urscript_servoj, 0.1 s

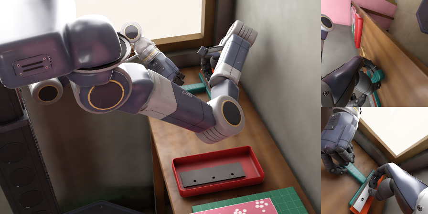R joints 4 56 -60 61 73 -69 -48, 506 95 850, 0 0 -100, 0 100 0, 25, tips 15 27 124, 24 67 125, 7 68 125, -10 41 65, -22 40 59. L joints -9 -11 10 117 39 -76 -111, 399 115 822, 64 2 -76, 10 99 11, 27, tips 16 -25 124, 24 -67 125, 6 -66 125, -10 -43 56, -22 -42 51. Torso joints 572. Base. Camera -40 -807 1638, 28 70 -66, 92 -40 -3
servoj([0.0618, 0.9824, -1.0485, 1.0585, 1.2749, -1.2051, -0.8397]) # right
rq_move(188) # right
set_thumb([0.015, 0.027, 0.124]) # right
set_index([0.024, 0.067, 0.125]) # right
set_middle([0.007, 0.068, 0.125]) # right
set_ring([-0.010, 0.041, 0.065]) # right
set_little([-0.022, 0.040, 0.059]) # right
servoj([-0.1550, -0.1951, 0.1737, 2.0417, 0.6756, -1.3188, -1.9448]) # left
rq_move(185) # left
set_thumb([0.016, -0.025, 0.124]) # left
set_index([0.024, -0.067, 0.125]) # left
set_middle([0.006, -0.066, 0.125]) # left
set_ring([-0.010, -0.043, 0.056]) # left
set_little([-0.022, -0.042, 0.051]) # left
set_torso([0.572])
set_base([0.000, 0.000, 0.0000])

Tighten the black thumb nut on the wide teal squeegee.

servoj([0.0777, 0.9673, -1.0556, 1.0983, 1.2313, -1.1827, -0.7555]) # right
rq_move(230) # right
set_thumb([0.016, 0.036, 0.122]) # right
set_index([0.023, 0.061, 0.124]) # right
set_middle([0.006, 0.061, 0.123]) # right
set_little([-0.021, 0.040, 0.058]) # right
servoj([-0.1555, -0.1961, 0.1727, 2.0432, 0.6730, -1.3172, -1.9424]) # left
rq_move(223) # left
set_thumb([0.019, -0.059, 0.111]) # left
set_index([0.021, -0.050, 0.120]) # left
set_middle([0.005, -0.049, 0.118]) # left
set_little([-0.021, -0.041, 0.051]) # left
set_base([0.000, 0.000, -0.0001])
